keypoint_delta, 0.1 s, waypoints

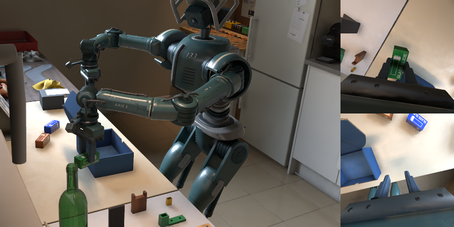R -310 639 1723, 1 100 0, -46 0 89, 40. L -231 672 1223, -2 100 -1, -77 0 64, 33. Base. Camera 1602, 2 38 92, 100 -6 0

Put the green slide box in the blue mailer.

R503501500497500500497499500 L570456534512500503491500504 B500500500
